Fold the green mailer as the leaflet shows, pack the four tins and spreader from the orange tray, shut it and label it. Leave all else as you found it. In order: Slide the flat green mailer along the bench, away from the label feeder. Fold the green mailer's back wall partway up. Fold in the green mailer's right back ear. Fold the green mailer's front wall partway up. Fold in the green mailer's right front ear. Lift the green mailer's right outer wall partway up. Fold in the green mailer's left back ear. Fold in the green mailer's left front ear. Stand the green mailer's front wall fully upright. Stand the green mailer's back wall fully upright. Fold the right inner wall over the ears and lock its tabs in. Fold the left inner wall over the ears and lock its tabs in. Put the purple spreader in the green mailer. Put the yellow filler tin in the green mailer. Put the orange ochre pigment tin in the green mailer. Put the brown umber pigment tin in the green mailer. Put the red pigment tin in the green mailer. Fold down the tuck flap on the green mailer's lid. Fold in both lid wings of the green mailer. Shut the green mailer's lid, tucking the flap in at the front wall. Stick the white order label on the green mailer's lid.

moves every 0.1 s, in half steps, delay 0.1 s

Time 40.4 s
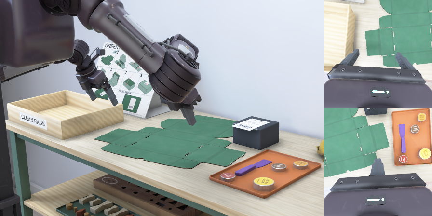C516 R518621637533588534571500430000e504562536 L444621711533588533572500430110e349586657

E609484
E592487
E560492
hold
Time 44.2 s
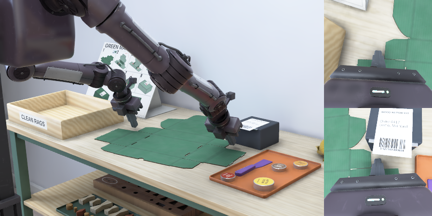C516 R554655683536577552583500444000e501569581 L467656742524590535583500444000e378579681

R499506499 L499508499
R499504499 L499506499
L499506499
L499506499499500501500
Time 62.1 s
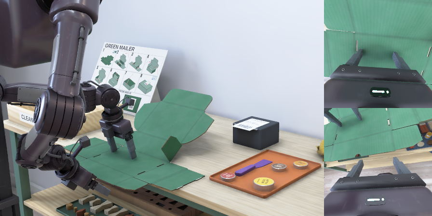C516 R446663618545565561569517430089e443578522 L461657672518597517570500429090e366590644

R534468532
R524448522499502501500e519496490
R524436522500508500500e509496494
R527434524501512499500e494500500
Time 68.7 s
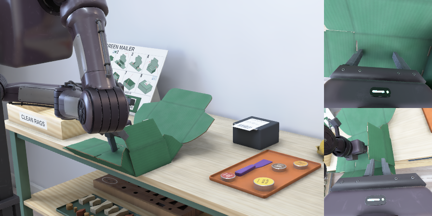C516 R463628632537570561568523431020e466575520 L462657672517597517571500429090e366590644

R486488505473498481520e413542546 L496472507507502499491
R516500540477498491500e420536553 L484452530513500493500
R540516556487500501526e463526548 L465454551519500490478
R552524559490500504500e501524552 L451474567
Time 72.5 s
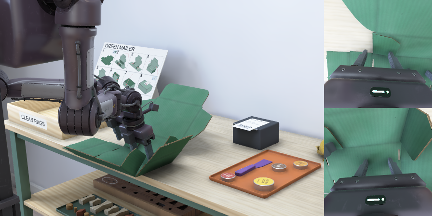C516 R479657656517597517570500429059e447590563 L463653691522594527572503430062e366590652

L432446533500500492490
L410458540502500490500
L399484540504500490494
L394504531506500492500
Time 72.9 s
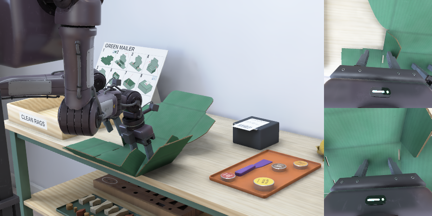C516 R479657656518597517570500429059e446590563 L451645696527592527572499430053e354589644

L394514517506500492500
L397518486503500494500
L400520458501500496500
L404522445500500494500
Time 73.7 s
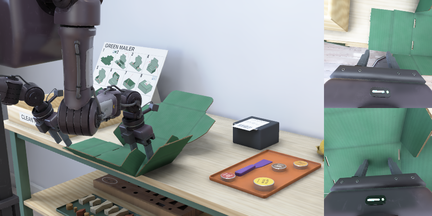C516 R479657656518597518570500429059e446590563 L407652685535589531572496430050e325569614

L540524430496500513500
L554492475
L548460520
L551446532497500503500
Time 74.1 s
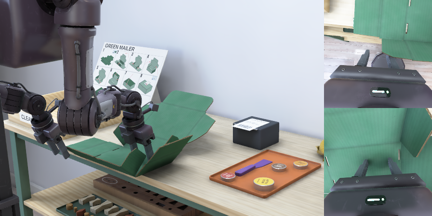C516 R479657656518597518570500429059e447590563 L411655672529591530571500430050e327568611

L559448521496500504503
L568460501494500506500
L574476481493500507510
L571502467489500508500
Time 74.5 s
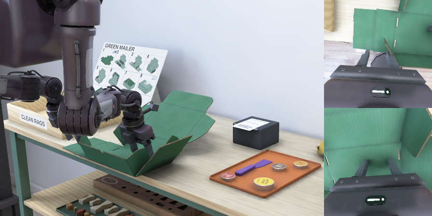C516 R479657656518597518570500429059e446590563 L423645676526593527571500430050e333576618

L561524463487500510503
L542542451491500508500
L520550447496498507500
L503546463497500506500
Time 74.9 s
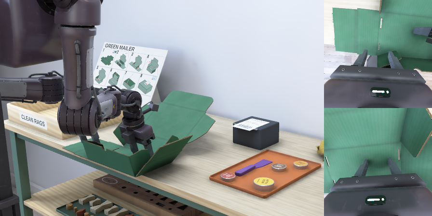C516 R479657656518597518570500429059e446590563 L436647668521596520571499430061e343584630

L502538479500504506500
L500500500507520507500
L491434528513538502494
L477412534514546500500
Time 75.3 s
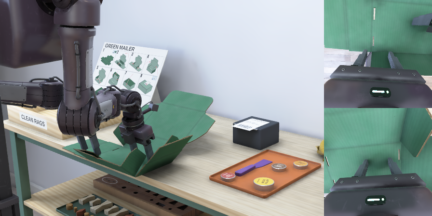C516 R479657656518597518570500429059e447591563 L436649664520596519567500425062e342584631

L477414531514550500495
L486438517515558507500
L493464504518568513500
L497484497520572517504
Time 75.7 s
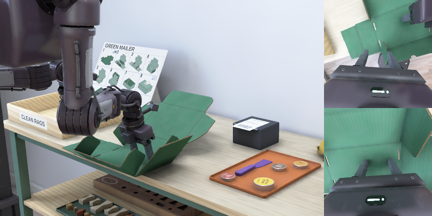C516 R479657656518597518570500429059e446591563 L432632669526595520533511406056e332580640

L499496490520572520507
L500500489520572520500
L500500489520572520503
L500500486520572520500
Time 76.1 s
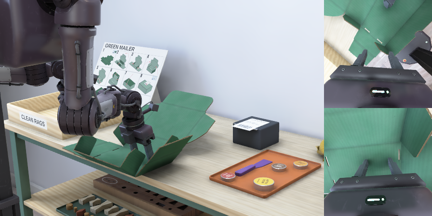C516 R479657656518597517570500429059e446590563 L431630668524595520476526407063e329577652

L502502487517568517500
L501502493510542510500
hold
hold
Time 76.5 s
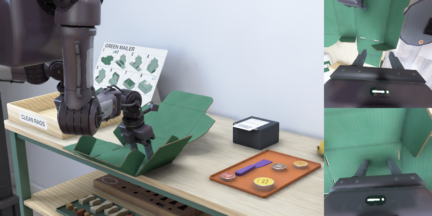C516 R479657656518597517570500429059e446590563 L431630665522595522434531432066e329575660

hold
hold
hold
L503502500
hold
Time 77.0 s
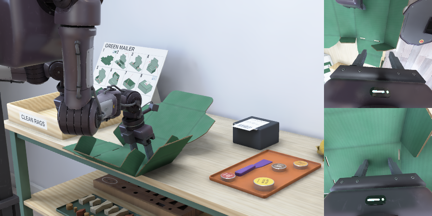C516 R479657656518597517570500429059e446590563 L431630665522595522434531432066e329575660

hold
L501500501
hold
L501516499
L501544499
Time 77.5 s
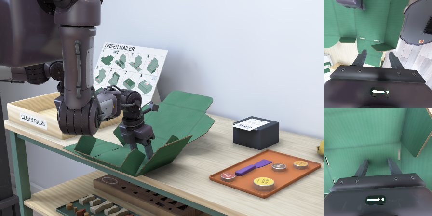C516 R479657656518597517570500429059e446590563 L431630665522595522434531432066e329575660

L507544507
L521514521
L532492530
L535492533
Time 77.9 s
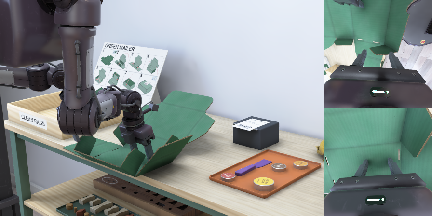C516 R479657656518597517570500429059e446590563 L433636667522595522434531432066e331577658

L536498534
L536504537
L536508537
L535512536
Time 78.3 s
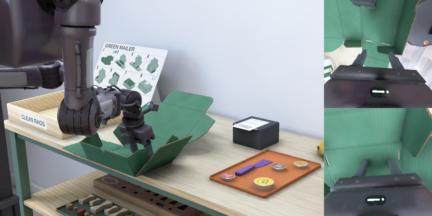C516 R479657656518597518570500429059e446590563 L440636675522595521434530432066e339583651

L529516527504500501500
L517518514510498507500
L507520510510496507500
hold
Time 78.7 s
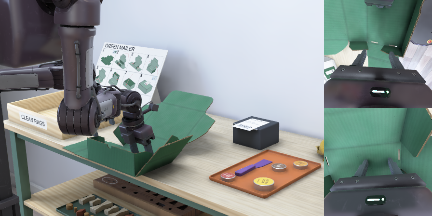C516 R479657656518597518570500429059e446590563 L445638679518595524433530432067e347585654

L504516510
L504516510
L504516510504498496500
hold
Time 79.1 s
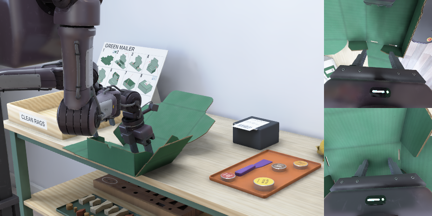C516 R479657656518597518570500429059e446590563 L445638679515596525432528432067e348586656

hold
R500478494504498490465
R501434496512498478460
R511404500514498478460
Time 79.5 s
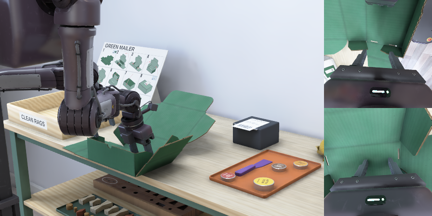C516 R479656655521596519571498429060e448591561 L446638680515596525433528432066e348586656

R523406492509498483460
R543416486500498494460
R562430487494500506466
R576452504493502507500
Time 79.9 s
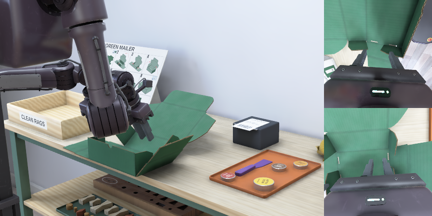C516 R484636653532591525571494430020e466589556 L446638680515596525433529432066e348586656

R582476524491500503500
R583498542493500501500
R579518549496500499500
R558550539497500497500
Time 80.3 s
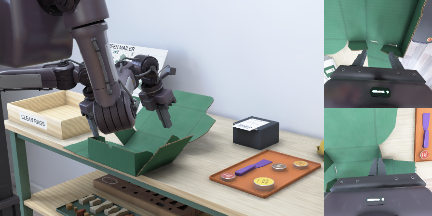C516 R502629657529594520571493430000e467589565 L446638680515596525433528432066e348586657

R532566522
R500540494
R476500476
R466486466
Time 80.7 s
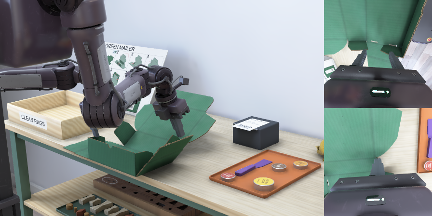C516 R509639662529594519571491430000e460590572 L446638680515596525433528431067e348586656

R464492463
R464500463499500501500
R465506464
R465514464
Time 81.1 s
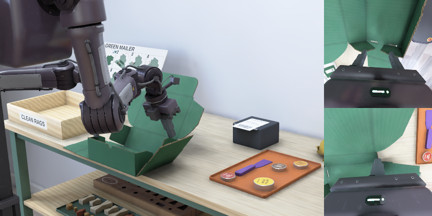C516 R502637654530593519571491430000e461590562 L446638680515596525433528432066e348586656

R469518469
R479518481e485500484
R493512496e486502500
R500508500e493502504
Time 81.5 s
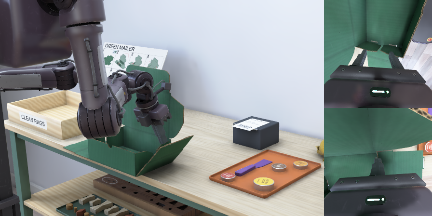C516 R495639648530594519571491430000e459590556 L446638680515596525433529432066e348586657

Re496500501
hold
hold
L503520506493500507500
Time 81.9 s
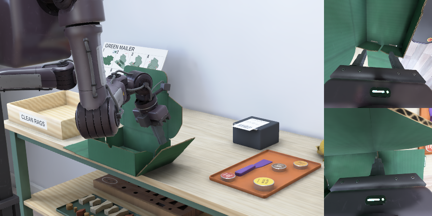C516 R495640648530594519571491430000e458590556 L446638680515596525433529432066e348585657

L503524509481500518500
L501526507478500524500
L501524507481500521500
L501520504489500511500
